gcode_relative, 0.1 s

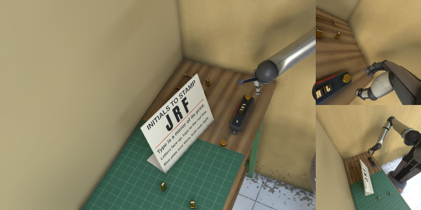R 228 -484 93, 0 0 -100, 4 -100 0, 44, tips 12 11 105, 20 67 105, 5 67 105, -8 34 55. Base. Camera 325 428 1023, 22 -64 -74, -98 -18 -13

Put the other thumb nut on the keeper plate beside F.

G91 G1 X0.1 Y1.8 Z-0.3 A-0.1 B0.0 C10.9 S43.4
